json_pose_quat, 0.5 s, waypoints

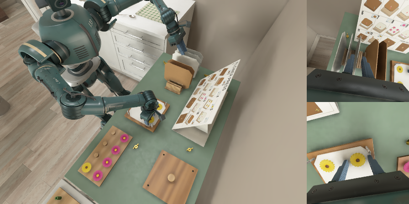R 541 -123 880, 0 0 -100, -5 -100 0, 58. L 556 284 1050, 57 -3 -82, -6 -100 0, 22. Base. Camera 739 -449 1680, -25 46 -85, 89 46 -1
{"right": {"position": [0.541, -0.123, 0.880], "rotation": [0.001, -1.000, 0.026, 0.001], "gripper": 0.058}, "left": {"position": [0.556, 0.284, 1.050], "rotation": [0.009, 0.954, -0.028, 0.300], "gripper": 0.022}, "base": [0.000, 0.000, 0.000]}

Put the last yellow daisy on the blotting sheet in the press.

{"right": {"position": [0.535, -0.141, 0.930]}}
